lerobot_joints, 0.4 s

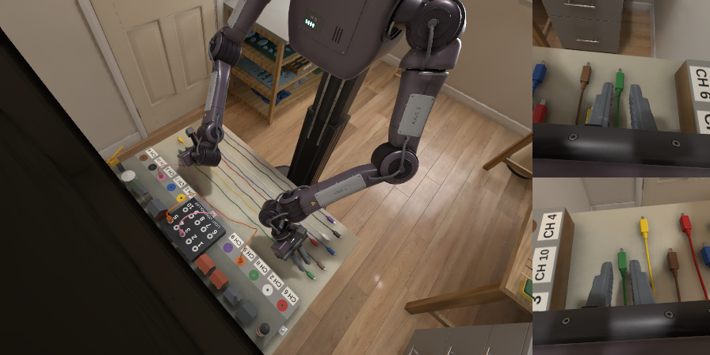R joints 28 18 -64 57 -4 -97 -39, 461 -275 848, 2 -79 -61, -100 -2 0, 19. L joints 24 26 -60 62 -6 -95 -39, 449 342 847, -2 79 -61, 100 2 0, 19. Torso joints 924. Base. Camera 738 342 1661, -45 -32 -84, -70 71 10
{"right_j1.pos": 27.8, "right_j2.pos": 17.8, "right_j3.pos": -64.2, "right_j4.pos": 57.3, "right_j5.pos": -4.4, "right_j6.pos": -97.2, "right_j7.pos": -38.7, "right_grip.pos": 17, "left_j1.pos": 24.4, "left_j2.pos": 25.8, "left_j3.pos": -59.7, "left_j4.pos": 62.1, "left_j5.pos": -5.6, "left_j6.pos": -94.8, "left_j7.pos": -39.2, "left_grip.pos": 17, "t1.pos": 924.2, "forward.pos": 0.0, "left.pos": 0.0, "turn_left.pos": 0.0}

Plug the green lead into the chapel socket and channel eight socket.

{"right_j1.pos": 27.9, "right_j2.pos": 17.5, "right_j3.pos": -64.3, "right_j4.pos": 56.8, "right_j5.pos": -4.4, "right_j6.pos": -96.8, "right_j7.pos": -38.6, "right_grip.pos": 17, "left_j1.pos": 24.4, "left_j2.pos": 25.7, "left_j3.pos": -60.2, "left_j4.pos": 61.7, "left_j5.pos": -5.6, "left_j6.pos": -94.4, "left_j7.pos": -39.1, "left_grip.pos": 17, "t1.pos": 924.2, "forward.pos": -0.2, "left.pos": 0.0, "turn_left.pos": 0.0}
